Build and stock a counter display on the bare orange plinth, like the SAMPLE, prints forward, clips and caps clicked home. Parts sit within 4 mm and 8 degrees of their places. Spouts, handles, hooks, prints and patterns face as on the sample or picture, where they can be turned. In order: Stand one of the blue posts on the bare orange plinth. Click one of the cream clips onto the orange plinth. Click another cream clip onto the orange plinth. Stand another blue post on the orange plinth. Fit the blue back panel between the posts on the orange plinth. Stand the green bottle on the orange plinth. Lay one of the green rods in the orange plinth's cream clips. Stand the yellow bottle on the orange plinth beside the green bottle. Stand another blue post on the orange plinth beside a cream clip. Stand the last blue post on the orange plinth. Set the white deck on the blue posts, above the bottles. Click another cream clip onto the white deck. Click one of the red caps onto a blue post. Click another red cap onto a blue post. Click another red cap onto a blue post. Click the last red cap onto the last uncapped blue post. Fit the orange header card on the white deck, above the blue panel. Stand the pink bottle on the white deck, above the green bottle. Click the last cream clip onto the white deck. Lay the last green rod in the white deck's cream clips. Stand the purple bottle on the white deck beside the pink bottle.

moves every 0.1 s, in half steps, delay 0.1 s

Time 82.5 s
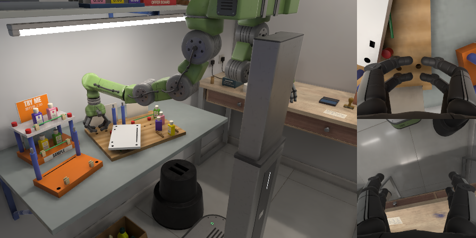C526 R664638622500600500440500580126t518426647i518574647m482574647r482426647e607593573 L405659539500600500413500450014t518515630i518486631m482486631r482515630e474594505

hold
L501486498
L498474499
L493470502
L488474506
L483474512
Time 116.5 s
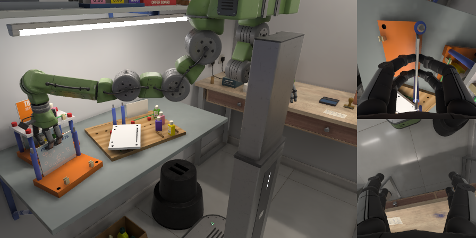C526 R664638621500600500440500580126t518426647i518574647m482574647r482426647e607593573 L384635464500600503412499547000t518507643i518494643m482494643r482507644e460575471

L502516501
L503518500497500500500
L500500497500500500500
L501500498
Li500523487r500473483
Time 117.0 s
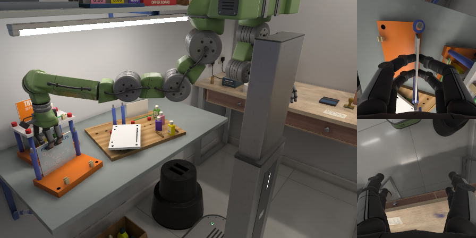C526 R664639621500600500440500580126t518426647i518574647m482574647r482426647e607593573 L384635464499600502412498547000t518507643i518494643m482494643r482507644e460576472

hold
hold
hold
L503494500498500499500
L502486501
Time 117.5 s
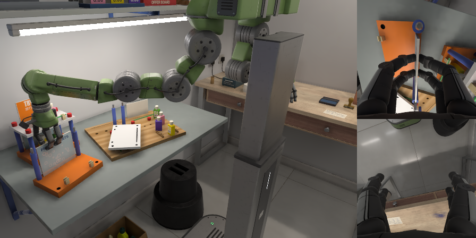C526 R664638621500600500440500580126t518426647i518574647m482574647r482426647e607593573 L384635464499600502412498547000t518507643i518494643m482494643r482507644e460576472

L502486501499500502500
hold
hold
hold
hold
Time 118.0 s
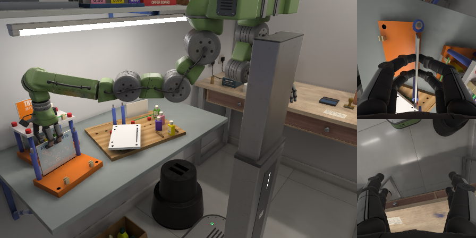C526 R664638621500600500440500580126t518426647i518574647m482574647r482426647e607593573 L384633465499600501412499547000t518507643i518494643m482494643r482507644e461576472

hold
L500500500503500500500
L500500497507500500500
L501500496508500499500
L502500497
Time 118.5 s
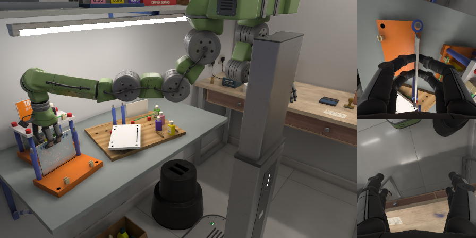C526 R664638621500600500440500580126t518426647i518574647m482574647r482426647e607593573 L383634464499600505412497547000t518507643i518494643m482494643r482507644e460575471

L501500498
L499500502
hold
L506498499
L512498494
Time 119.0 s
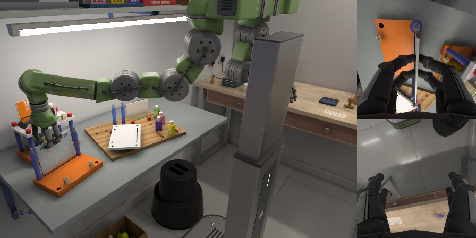C526 R664638621500600500440500580126t518426647i518574647m482574647r482426647e607593573 L383634465500600505412497547000t518507643i518494643m482494643r482507644e460575471

L508498496
L499498502
L495498504
L500500500
L508500496
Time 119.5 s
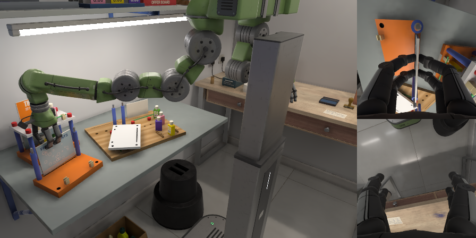C526 R664638621500600500440500580126t518426647i518574647m482574647r482426647e607593573 L383634465500600505412497547000t518507643i518494643m482494643r482507644e460575471

hold
L503496500
L495498504
L498498503
L504498498
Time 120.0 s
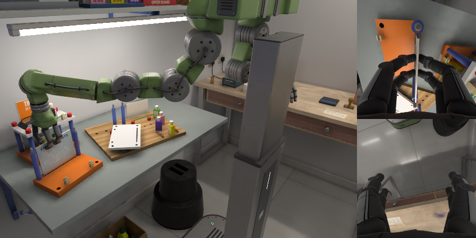C526 R664638621500600500440500580126t518426647i518574647m482574647r482426647e607593573 L383634465500600505412497547000t518507643i518494643m482494643r482507644e459575471

L511500496
L505498496
L497498500
L496498502
L503500500t500485492m500525484r500473482
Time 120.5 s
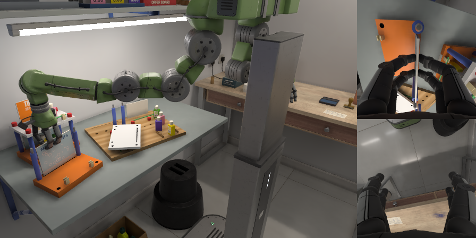C526 R664638621500600500440500580126t518426647i518574647m482574647r482426647e607593573 L383634464500600505412497547000t518507643i518494643m482494643r482507644e459575471

L510498497
L507498498
L499498502
L495498504
L502498501
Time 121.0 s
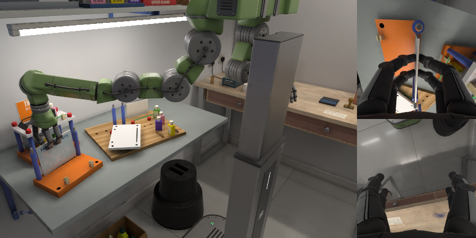C526 R664638621500600500440500580126t518426647i518574647m482574647r482426647e607593573 L383635465500600505412497547000t518508644i518494643m482494643r482507644e460576471

L507498498
L509498494
L504498498
L496498502
hold
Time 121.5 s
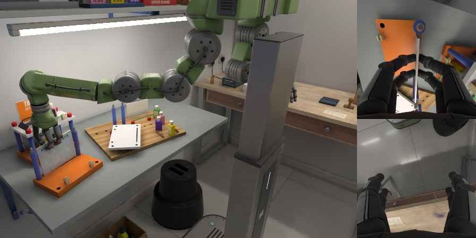C526 R664638621500600500440500580126t518426647i518574647m482574647r482426647e607593573 L383635464500600505412497547000t518508644i518494643m482494643r482507644e460576471

L504498498
L511500496
L507498498
L499498502
L495498504
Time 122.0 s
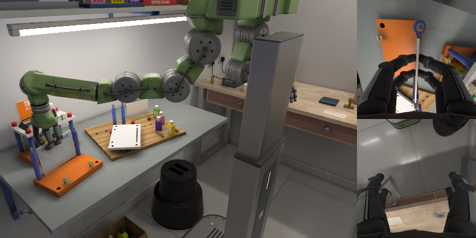C526 R664638621500600500440500580126t518426647i518574647m482574647r482426647e607593573 L383635464499600505412497547000t518508644i518494643m482494643r482507644e460576471

L502498501
L508498496
hold
L500498500
L495498504
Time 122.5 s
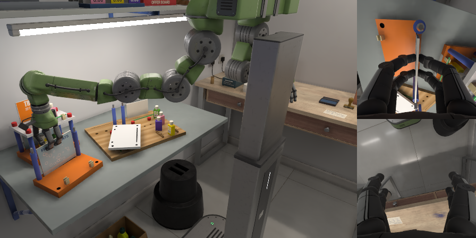C526 R664638621500600500440500580126t518426647i518574647m482574647r482426647e607593573 L383635464499600505412497547000t518508644i518494643m482494643r482507644e460576471

L499498502
L507498498
L511500496
L504498498
L496498502
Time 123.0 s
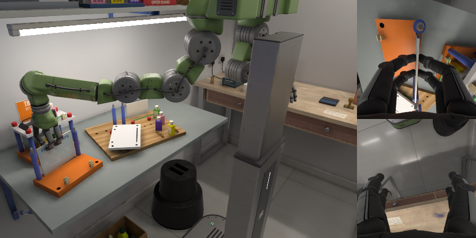C526 R664638621500600500440500580126t518426647i518574647m482574647r482426647e607593573 L384635464499600505412497547000t518508644i518494643m482494643r482507644e460576471

hold
L503498500
L508498496
hold
L500498500
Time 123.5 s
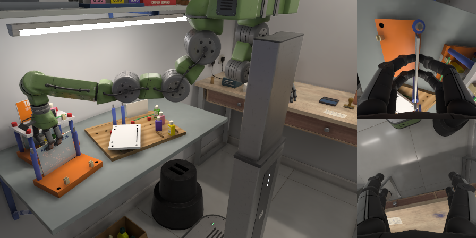C526 R664638621500600500440500580126t518426647i518574647m482574647r482426647e607593573 L383635464499600505412497547000t518508644i518494643m482494643r482507644e460576471

L496500505
L499498502
L505498496
L509498494
L504498498
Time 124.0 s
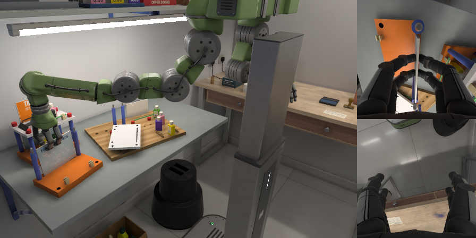C526 R664638621500600500440500580126t518426647i518574647m482574647r482426647e607593573 L383635464500600505412497547000t518508644i518494643m482494643r482507644e460576471

L498498503
L496498502
L498496496
L503498492
L505502496499500502500
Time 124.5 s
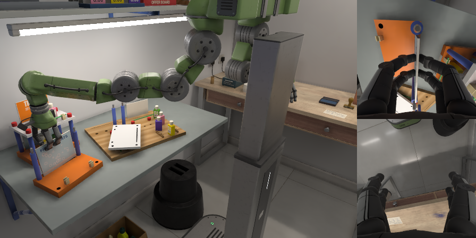C526 R664638621500600500440500580126t518426647i518574647m482574647r482426647e607593573 L383635464500600505412497547000t518508644i518494643m482494643r482507644e459576471

L504504501
L505506504498500503500
L505506504
L505510504497500500500
L503508502
